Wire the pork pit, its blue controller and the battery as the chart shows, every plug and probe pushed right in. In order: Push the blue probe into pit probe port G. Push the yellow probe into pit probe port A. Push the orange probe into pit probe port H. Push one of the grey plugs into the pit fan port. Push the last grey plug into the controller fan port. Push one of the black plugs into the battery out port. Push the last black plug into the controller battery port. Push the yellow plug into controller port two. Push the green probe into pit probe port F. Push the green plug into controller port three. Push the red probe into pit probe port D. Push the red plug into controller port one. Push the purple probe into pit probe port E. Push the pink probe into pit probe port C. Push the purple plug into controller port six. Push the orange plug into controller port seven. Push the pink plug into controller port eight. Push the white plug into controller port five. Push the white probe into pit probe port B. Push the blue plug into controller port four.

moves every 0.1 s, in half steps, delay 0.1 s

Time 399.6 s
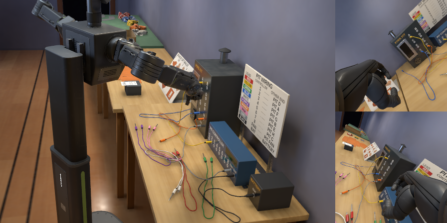C525 R536666631492595529547478585013t514521591i514558592m506537562r492534556l482533550e490599544 L440662766533594508408534479013t514478590i514442592m505463562r492466555l482467550e341592747

hold
hold
hold
hold
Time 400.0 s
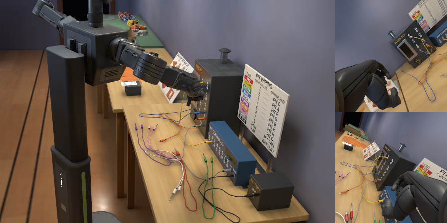C525 R536666631492595529547478585013t514521591i514558592m506537562r492534556l482533550e491598544 L440662766533594508408534479013t514478590i514442592m505463562r492466555l482467550e341591747

hold
hold
R503514505498502504500
R506528513496504509500
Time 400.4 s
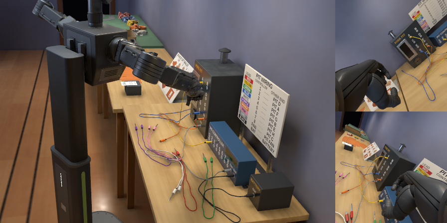C525 R537666631492595529547478585013t514521591i514558592m506537562r492534556l482533550e491598544 L440662766533594508408534479013t514478590i514442592m505463562r492466555l482467550e341591747

R513556525493510516500
R522582533490514522500
R531604535488520526500
R537616534489522528500
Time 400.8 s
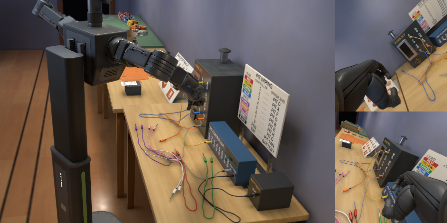C525 R539678636483595525555488583013t514521591i514558592m506537562r492534556l482533550e506598551 L439662766533594508408534479013t514478590i514442592m505463562r492466555l482467550e341591747

R541620524490526525500
R543622516488528523500
R544622504489532521500
R546620495490534518500
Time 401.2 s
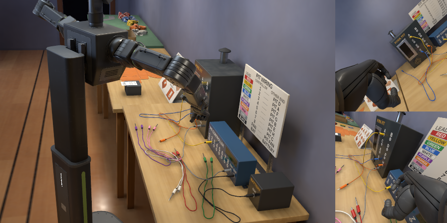C525 R546698640472593523567502574013t514521591i514558592m506537562r492534556l482533550e519609561 L440662766533594508408534479013t514478590i514442592m505463562r492466555l482467550e341591747

R549616484492536514500
R547610476496538512500
R544596473498538508500
R539582472499536505500
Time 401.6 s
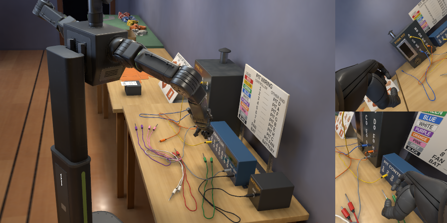C525 R553716638469591526580511559013t514521591i514558592m506537562r492534556l482533550e525620568 L440662766533594508408534479013t514478590i514442592m505463562r492466555l482467550e341591746

R536572471501534502500
R533566470503536498500
R533566470507540496500
R533568470509544492500e435602486
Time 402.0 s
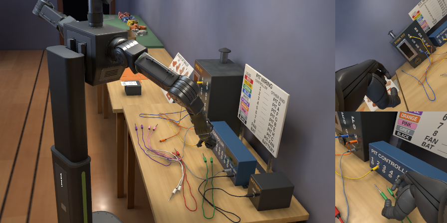C525 R558728635473590534590511543013t514521591i514558592m506537562r492534556l482533550e521631568 L440662766533594508408534479013t514478590i514442592m505463562r492466555l482467550e341591746

R530566472513548490500
R526562477516550488500
R516548481516544488500
R510534485512534488500
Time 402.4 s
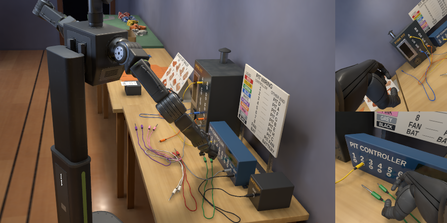C525 R563738632487588546598504519013t514521591i514558592m506537562r492534556l482533550e508649567 L440662766533594508408534479013t514478590i514442592m505463562r492466555l482467550e341591747

R504520491506520491500
hold
R502502499501504497500
hold
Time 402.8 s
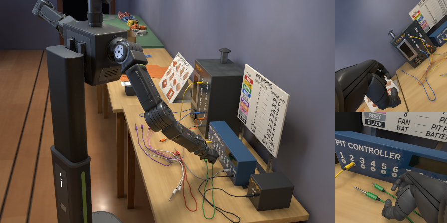C525 R564741631495587550599500511013t514521591i514558592m506537562r492534556l482533550e501656567 L440662766533594508408534479013t514478590i514442592m505463562r492466555l482467550e341591747

hold
hold
R496506512500502500500
R492514529502504499500
R488524549
